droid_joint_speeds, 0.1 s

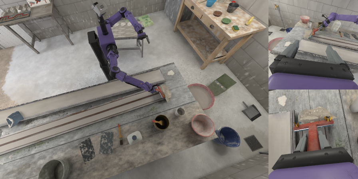R joints 47 105 113 71 118 59 -66, 413 -734 959, 57 3 -82, 6 -100 0, 37. L joints 109 16 81 97 126 18 -29, 453 -217 1152, 8 -94 -34, -100 -9 0, 94. Torso joints 744. Base. Camera 96 -1161 2030, 8 43 -90, 96 -28 -5

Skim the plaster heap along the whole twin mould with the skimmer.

[0.05, -0.26, 0.16, -0.20, -0.29, 0.06, 0.15, 1.00, 0.00, 0.00, 0.00, 0.01, 0.00, 0.00, 0.01, 0.00, 0.000, 0.000, 0.000, 0.00]
